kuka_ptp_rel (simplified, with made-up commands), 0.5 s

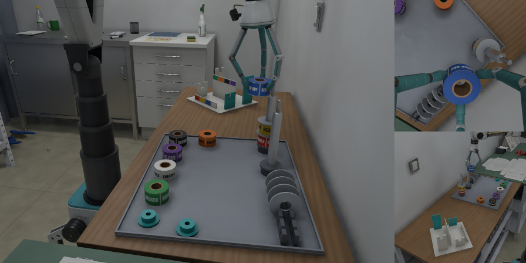R joints 97 52 -95 96 90 -83 29, 645 -303 248, 12 3 -99, 96 27 12, 51, tips 0 -30 199, 28 17 199, -28 17 199. Torso joints 423. Base. Camera 604 -1086 466, -14 90 -42, 99 16 1

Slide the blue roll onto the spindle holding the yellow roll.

PTP_REL {A1 -0.76, A2 -9.19, A3 1.34, A4 -7.10, A5 0.05, A6 -0.39, A7 0.01}
GRIP(36.1)
